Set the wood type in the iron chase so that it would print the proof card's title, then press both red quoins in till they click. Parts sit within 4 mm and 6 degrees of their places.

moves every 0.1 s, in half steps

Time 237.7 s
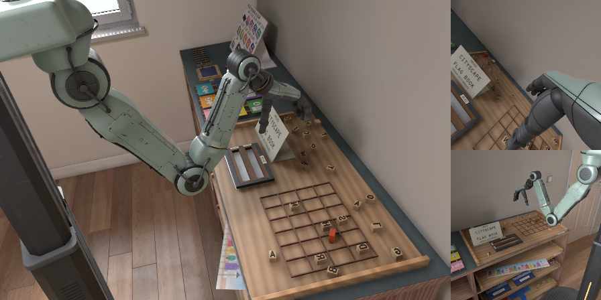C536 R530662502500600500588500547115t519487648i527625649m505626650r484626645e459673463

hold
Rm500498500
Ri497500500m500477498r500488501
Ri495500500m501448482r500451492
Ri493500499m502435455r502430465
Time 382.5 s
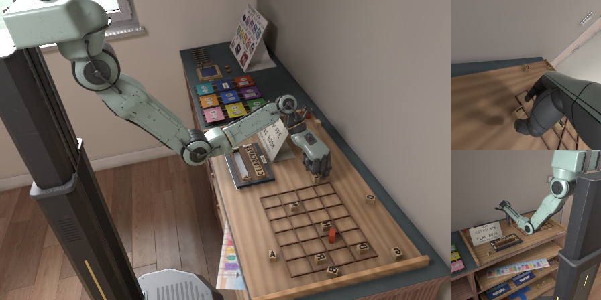C536 R560726515499600500566501425031t520522649i520591650m508552589r486548579e459682508

R500500498500424498500
R500500498500428498500
R502500500502432498500
R502500500502432498500
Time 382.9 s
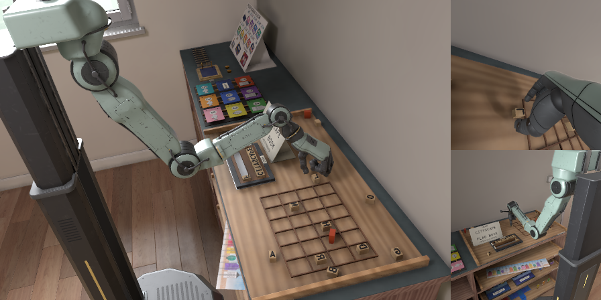C536 R560726515500600500596500471031t520522649i520591650m508552589r486548580e450688500

R500500500500434500500
R500500500500436500500
R500500500502436500500
R500500500502438500500
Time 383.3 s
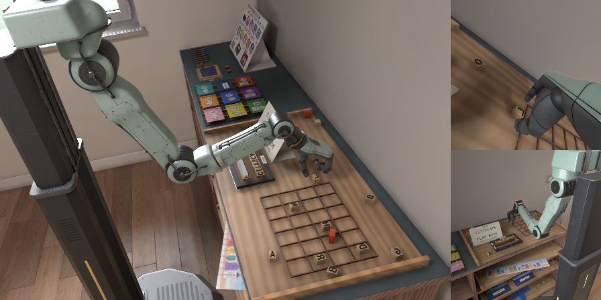C536 R560726515500600499598500520031t520522649i520591650m508552589r486548580e448689495

R502500500502438500500
R502500500502436500500
R502498500502434500500
R500500500502432502500
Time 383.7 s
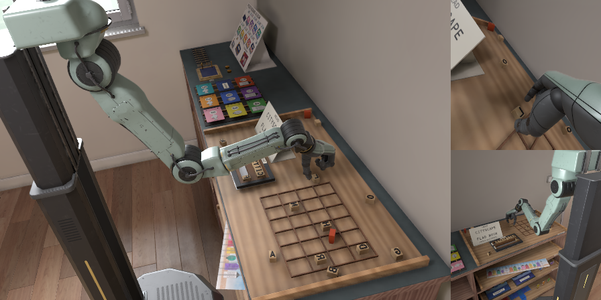C536 R560726515501600499576500565031t520522649i520591650m508552589r486548580e455686491

R500500500502430502500
R500500500502426502500
R500498500502424502500
R500498500500426500500
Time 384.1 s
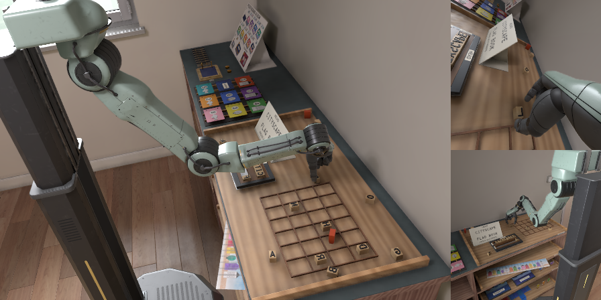C536 R560726515501600500529500596031t520522649i520591650m508552589r486548580e469677488

R500498500500428500500
R498498500500434502500
R500498500500446502500
R500498500500466502500
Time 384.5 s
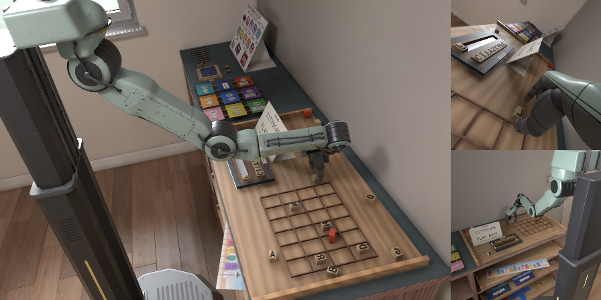C536 R560726515500600500484500599031t520522649i520591650m508552589r486548580e483664488

R500498500500486502500
hold
hold
R498512500500500500500t500501500i500499500
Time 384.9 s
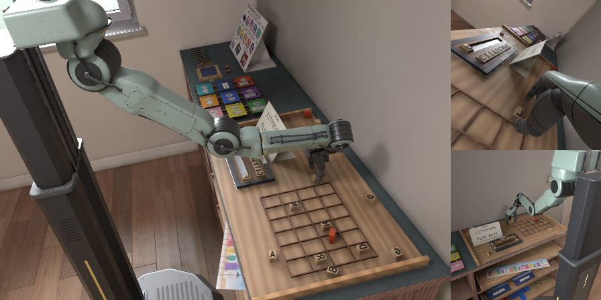C536 R560726515500600500481500598031t520522649i520591650m508552589r486548580e486662488

R498524500500498500500t500504500i500495500
R498524500t500505500
R500516500i500494500
R500508500t499504500i500494500
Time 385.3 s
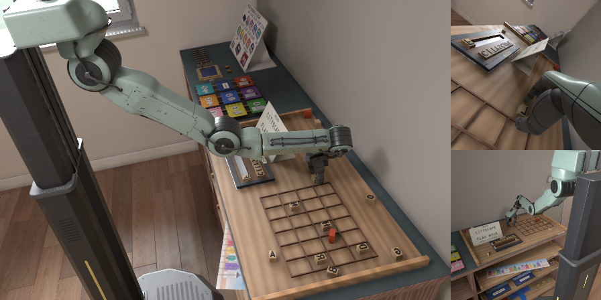C536 R560730515500600500480500598023t520526649i520585650m508552589r486548580e486661488

R500502500t499503500i500494500
Rt500504500i501494500
Rt500504500i501494500
Rt500504500i501494500
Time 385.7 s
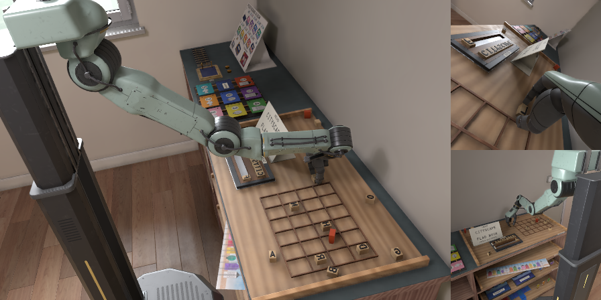C536 R560730515500600500480500598015t519531649i521578650m508552589r486548580e486661488

Rt500504500i500494500
Rt500505500i500494500
Rt500503499i500496499
Rt501507498i501493497m500500497r500500498
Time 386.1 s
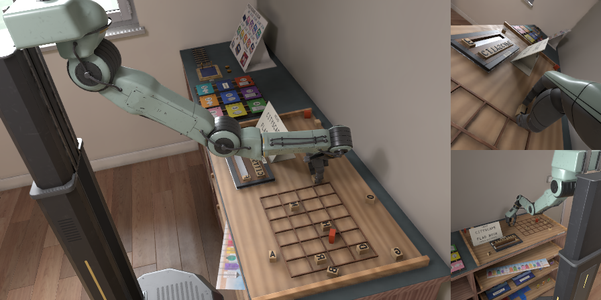C536 R560730515500600500480500598013t519532649i521575651m508552589r486548580e486661488

Rt501511497i502489496m500500496r500500496
Rt501512497
Ri502489497m500500496r500500496
R498498500m500500496r500500497
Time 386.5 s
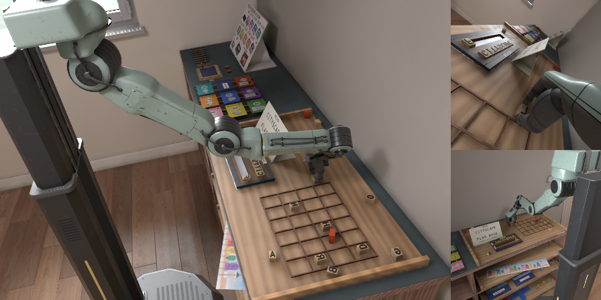C536 R560730515500600500480500598012t519533648i521575650m508553584r486548575e486661488

R494486501500504500500m500500496r500500497
R488474502500510500500m500500496r500501497
R477476504500518500500
R466480507500524500500m500500496r500501497
